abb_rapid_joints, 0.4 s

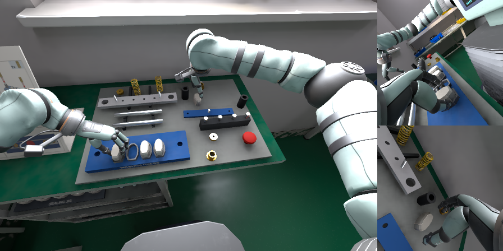R joints 93 47 -70 89 91 -100 84, 621 -130 76, -15 -22 -96, 98 9 -17, 63, tips 13 2 105, 20 77 105, 5 77 105. L joints 49 64 -31 117 132 -84 -10, 412 147 56, -19 -14 -97, -3 99 -13, 21, tips 12 -20 105, 20 -53 106, 5 -54 105. Torso joints 155. Base. Head -9 41. Camera 202 -13 455, 56 -12 -82, -16 -99 4
T_ROB_R: MoveAbsJ [93.1,47.3,-69.6,88.9,91.0,-100.4,83.6], vmax, fine, tool0;
T_ROB_R: g_MoveTo 63.0;
T_ROB_R: Set_thumb [12.8,1.6,104.9];
T_ROB_R: Set_index [20.0,77.4,105.1];
T_ROB_R: Set_middle [5.0,76.9,105.4];
T_ROB_L: MoveAbsJ [49.2,64.0,-31.4,116.8,132.5,-83.9,-10.2], vmax, fine, tool0;
T_ROB_L: g_MoveTo 20.8;
T_ROB_L: Set_thumb [12.4,-20.2,104.7];
T_ROB_L: Set_index [19.8,-53.4,105.6];
T_ROB_L: Set_middle [4.9,-53.8,105.5];
Set_torso [155.1];
Set_base [0.0,0.0,0.0];
Set_head [-9.2,41.0];

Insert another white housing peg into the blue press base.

T_ROB_R: MoveAbsJ [90.5,46.8,-70.2,89.7,87.6,-98.0,83.1], vmax, fine, tool0;
T_ROB_R: g_MoveTo 48.8;
T_ROB_R: Set_thumb [13.0,6.7,104.9];
T_ROB_R: Set_index [20.0,67.0,105.1];
T_ROB_R: Set_middle [5.0,67.9,105.4];
T_ROB_L: MoveAbsJ [49.8,64.4,-31.2,117.0,133.3,-84.1,-9.7], vmax, fine, tool0;
T_ROB_L: g_MoveTo 25.7;
T_ROB_L: Set_thumb [12.3,-18.4,104.6];
T_ROB_L: Set_index [20.1,-56.3,105.8];
T_ROB_L: Set_middle [4.9,-56.7,105.7];
Set_base [0.1,0.0,0.0];
